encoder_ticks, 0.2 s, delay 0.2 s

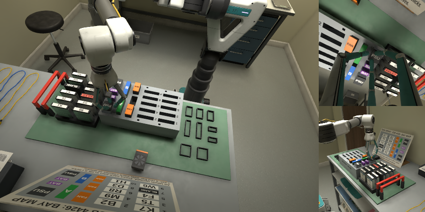R joints 119 73 -112 109 96 -90 125, 522 -450 958, 1 -1 -100, -1 -100 1, 22, tips 0 -17 199, 14 9 198, -16 8 198. Torso joints 311. Base. Camera 870 -250 1538, -56 -1 -83, -16 98 10
3397,2883,778,3286,3143,1025,3469,22,0,-17,199,14,9,198,-16,8,198,311,0,0,2048

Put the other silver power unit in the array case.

3402,2883,785,3283,3154,1014,3465,33,0,-21,199,22,12,201,-20,13,201,310,0,0,2048
